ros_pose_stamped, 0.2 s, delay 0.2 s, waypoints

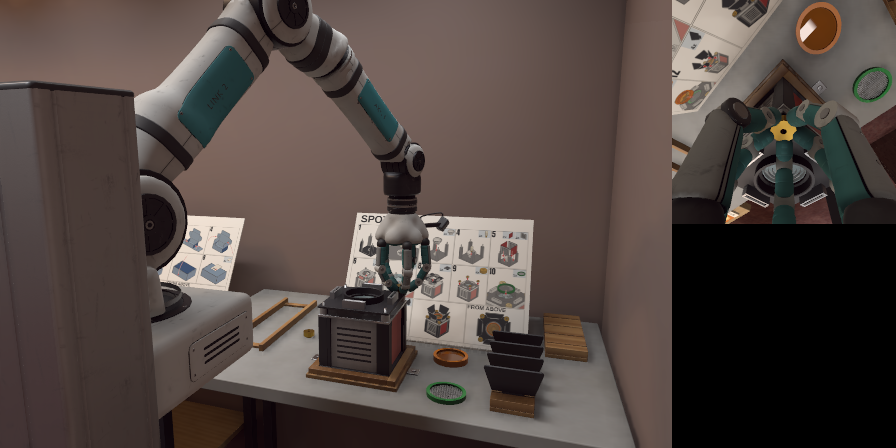R 606 -196 959, 0 0 -100, -99 17 0, 19, tips 0 -18 145, 17 -5 146, 10 14 146, -10 14 146, -17 -6 146. Base. Camera -399 -443 1262, 92 36 -17, 36 -93 -1
pose: {position: {x: 0.6056, y: -0.1959, z: 0.9585}, orientation: {x: 0.645, y: -0.764, z: -0.001, w: 0.001}}
gripper: {position: 0.0188}
thumb: {thumb_x: 0.0000, thumb_y: -0.0183, thumb_z: 0.1455}
index: {index_x: 0.0170, index_y: -0.0052, index_z: 0.1456}
middle: {middle_x: 0.0099, middle_y: 0.0135, middle_z: 0.1457}
ring: {ring_x: -0.0097, ring_y: 0.0141, ring_z: 0.1461}
little: {little_x: -0.0169, little_y: -0.0058, little_z: 0.1457}
base: {forward: 0.0000, left: 0.0000, turn_left: 0.000}

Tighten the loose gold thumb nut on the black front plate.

pose: {position: {x: 0.6066, y: -0.1960, z: 0.9596}, orientation: {x: 0.659, y: -0.752, z: -0.002, w: 0.002}}
gripper: {position: 0.0207}
thumb: {thumb_x: 0.0000, thumb_y: -0.0193, thumb_z: 0.1455}
index: {index_x: 0.0181, index_y: -0.0052, index_z: 0.1457}
middle: {middle_x: 0.0110, middle_y: 0.0138, middle_z: 0.1458}
ring: {ring_x: -0.0098, ring_y: 0.0153, ring_z: 0.1463}
little: {little_x: -0.0181, little_y: -0.0058, little_z: 0.1458}
base: {forward: -0.0004, left: 0.0005, turn_left: 0.000}
